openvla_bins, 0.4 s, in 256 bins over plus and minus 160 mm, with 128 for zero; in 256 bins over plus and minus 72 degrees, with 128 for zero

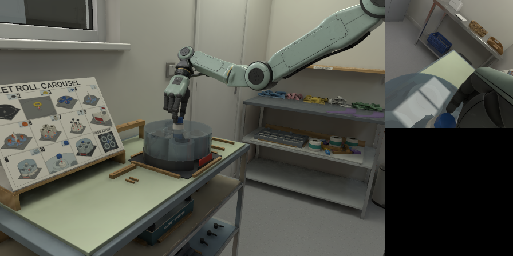R -54 -43 1171, -5 96 27, -36 24 -90, 23, tips 20 27 148, 20 87 150, 8 52 90, -13 49 80. Base. Camera 1342, 5 -96 -27

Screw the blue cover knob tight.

128 128 128 128 128 128 39 127 131 128 128 126 128 128 128 128 128 128 128 128 128 128
